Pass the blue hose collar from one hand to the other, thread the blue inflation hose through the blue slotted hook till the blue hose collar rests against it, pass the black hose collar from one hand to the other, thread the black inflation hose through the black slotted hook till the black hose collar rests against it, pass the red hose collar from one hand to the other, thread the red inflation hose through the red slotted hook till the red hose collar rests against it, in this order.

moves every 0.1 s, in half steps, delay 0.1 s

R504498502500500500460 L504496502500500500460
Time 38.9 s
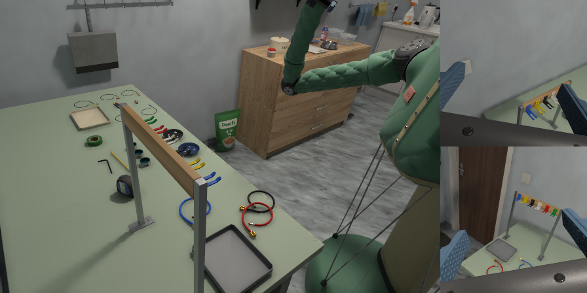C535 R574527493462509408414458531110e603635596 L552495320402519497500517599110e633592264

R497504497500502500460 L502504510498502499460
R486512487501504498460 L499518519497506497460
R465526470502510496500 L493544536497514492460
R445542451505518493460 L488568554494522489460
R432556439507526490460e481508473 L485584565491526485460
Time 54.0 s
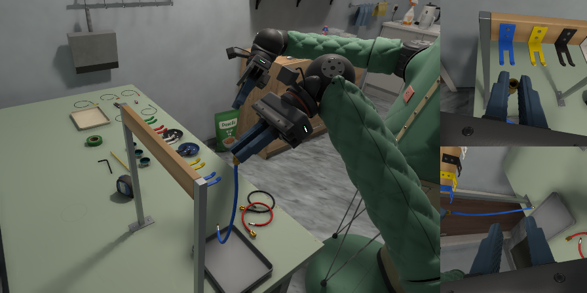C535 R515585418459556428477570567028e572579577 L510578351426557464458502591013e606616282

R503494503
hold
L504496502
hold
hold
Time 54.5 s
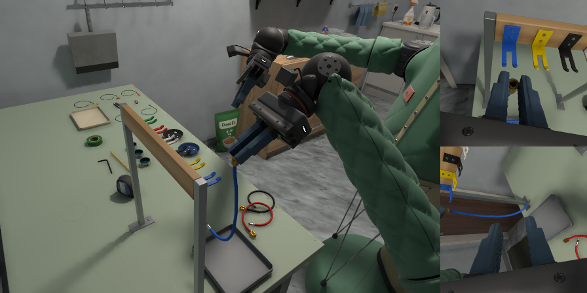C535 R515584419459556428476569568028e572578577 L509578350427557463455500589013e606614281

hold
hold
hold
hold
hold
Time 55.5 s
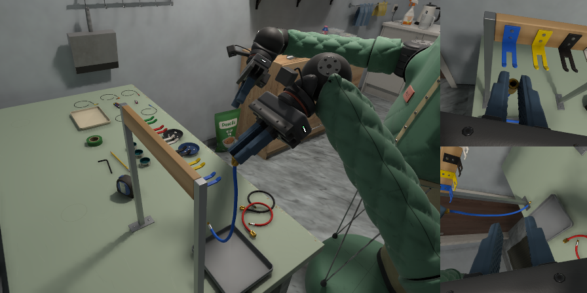C535 R515584419459556428476569568028e572578577 L509578350427557463455500589013e606614281

L494496498e499496497
L486496492e504484491
L480498485e511474483
L477498482e511464483
L475498481e511468483
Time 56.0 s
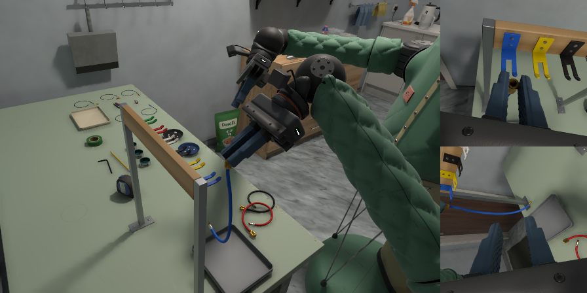C535 R515584418459556428476569568028e572578577 L505579347427557463454500589013e607610279

L475498483e502482494
L475498483
L477500484
L483504489
L492508494
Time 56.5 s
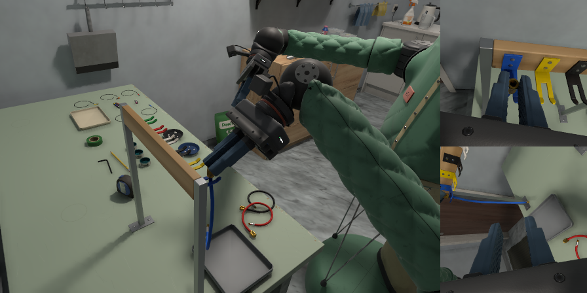C535 R515584418459556428476569568028e572578577 L498579342427557463455500589013e609604276

L499508497
L502504501
hold
hold
hold
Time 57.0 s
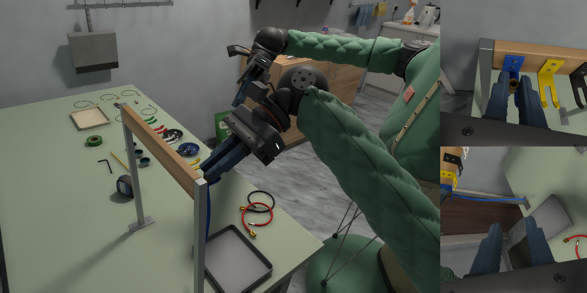C535 R515584419459556428476569568028e572578577 L497581341427557463455500589013e610605276

hold
hold
hold
hold
hold
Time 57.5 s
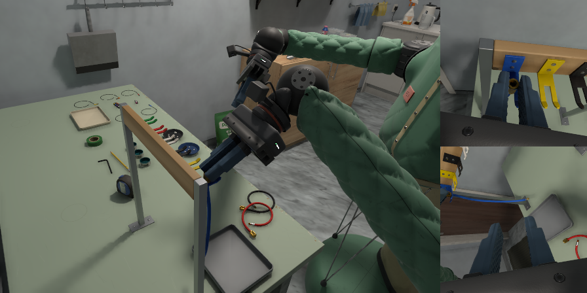C535 R515584418459556428476569568028e572578577 L497581341427557463455500589013e610605276

hold
hold
hold
hold
hold
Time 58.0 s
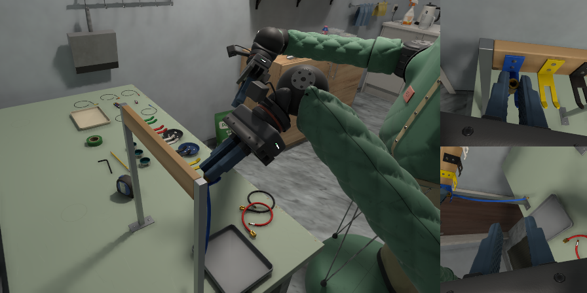C535 R515584418459556428476569568028e572578577 L497581341427557463455500589013e610605276

hold
hold
hold
hold
L504496502500500500500
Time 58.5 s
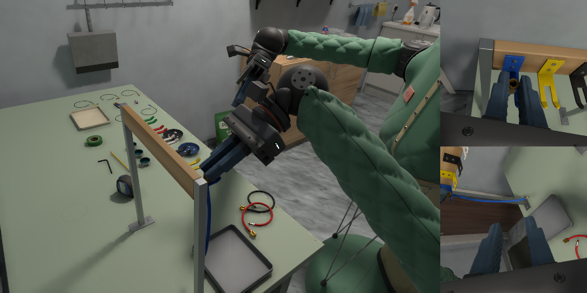C535 R515584418459556428476569568028e572578577 L497581341427557463455500589013e610605276

hold
hold
hold
L504496502500500500516
hold
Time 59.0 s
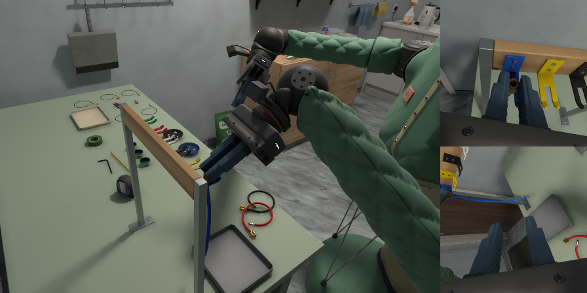C535 R515584419459556428476569568028e572578577 L497581341427557463455500589013e610605276

hold
hold
R503498503500500500497 L503496503
R499498513 L512490507
R495496528499502502500 L526484515
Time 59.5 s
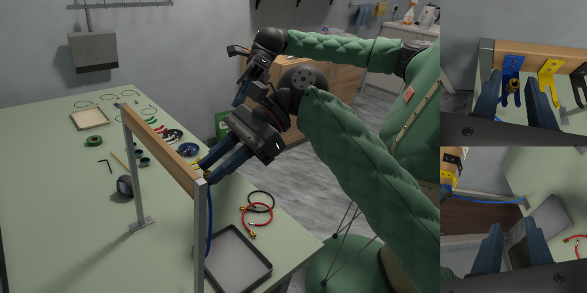C535 R515585419459556428476569568025e572578577 L497581341427557463455500589029e610605276

R486496553499506502500 L544484540
R477496575500508500500 L557492565500502500500e477494512
R472496586500508500500 L543528579501506498500e480500511
R470498592500510500500 L519566579502510496493e479528519
R470500587500510500500 L506594578502516494500
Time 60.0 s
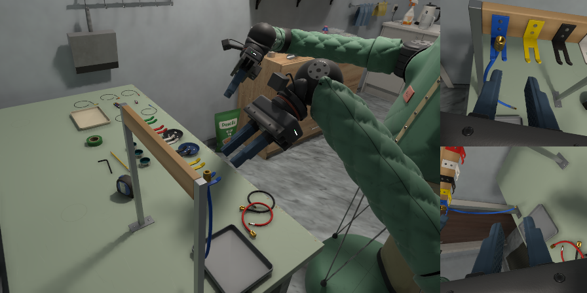C535 R509584437454556431479569569025e579579588 L507584356426558465457500591029e608603277

R475498574500508500500e529502538 L505600571503524493500
R485498552502506501500 L514600569504528491500
R493496532 L525596569502530490500
R499498517500502500500 L534592569502530490500
R501496509 L541592572502530490500
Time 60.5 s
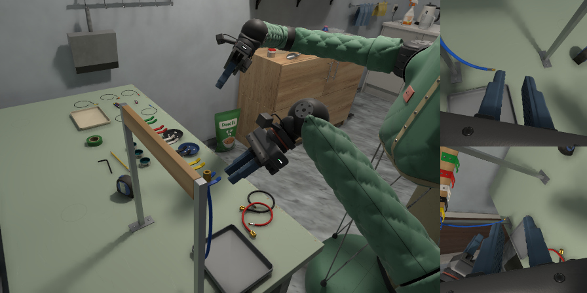C535 R503584451450556434483569571025e586579598 L511612375425564484480501598022e609613279

L550592571502530490500
L560588569502530490500
L565584567500528489500
R504498502 L569578564500528489500e511526505
L569578564500528489500e510528507
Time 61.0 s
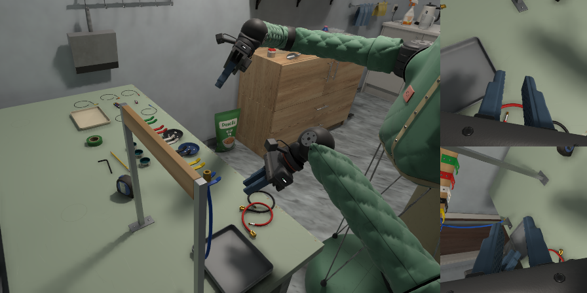C535 R503584452450556434484569571025e587579598 L525637394430571505507500600022e615621279

L567580563499526491500e508538512
L548578555499518493500e502546520
L527574544500510496500
L509556530499506497500
L495536517
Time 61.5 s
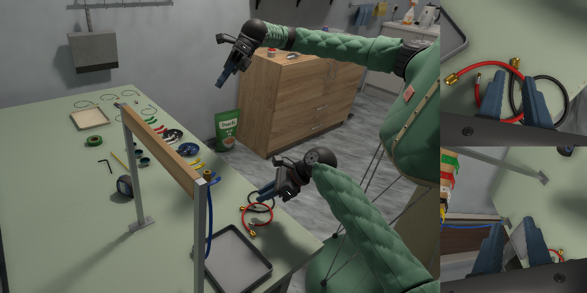C535 R503584452450556434484569571025e587579598 L538659408437576516524500597022e617631282

L493514506
L499502502
hold
R504496502
hold
L490502504502498501500
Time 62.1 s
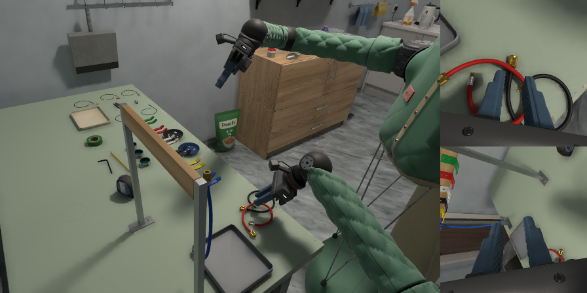C535 R503584452450556434484569571025e587579598 L537662409437576516525500597022e617634284

L475506507501496503500
L464512509
L459516511
L465520511
L473520508
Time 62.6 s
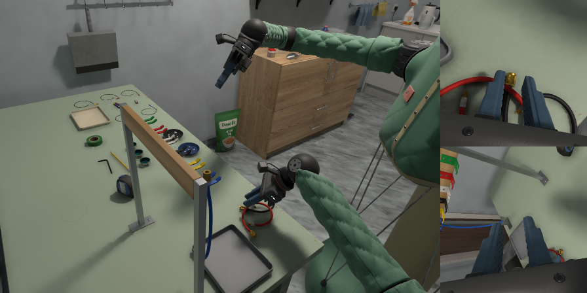C535 R503584452450556434484569571025e587579598 L528666411436575516524500597022e614639288

L480520507
L487522505
L497518503e495508507
L504512502
L509506499
